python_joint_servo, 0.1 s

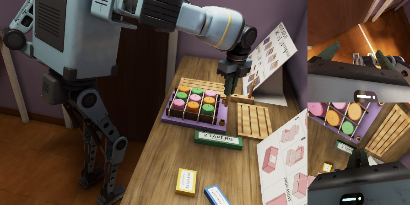R joints 85 120 -90 108 -86 70 -87, 171 -650 974, 1 0 -100, 96 -28 1, 11. L joints -36 8 -10 109 0 -25 3, 138 196 638, 52 -16 -84, -18 -98 7, 110. Torso joints 491. Base. Camera -601 -1012 1447, 60 57 -55, 70 -71 3
right.servo_j([1.478, 2.099, -1.576, 1.885, -1.500, 1.229, -1.513])
right.gripper.move(0.011)
left.servo_j([-0.632, 0.140, -0.183, 1.900, -0.008, -0.443, 0.052])
left.gripper.move(0.110)
torso.move(0.491)
base.move(0.000, 0.000, 0.000)

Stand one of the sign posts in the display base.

right.servo_j([1.470, 2.087, -1.606, 1.883, -1.512, 1.192, -1.506])
right.gripper.move(0.000)
left.servo_j([-0.632, 0.140, -0.183, 1.898, -0.007, -0.443, 0.052])
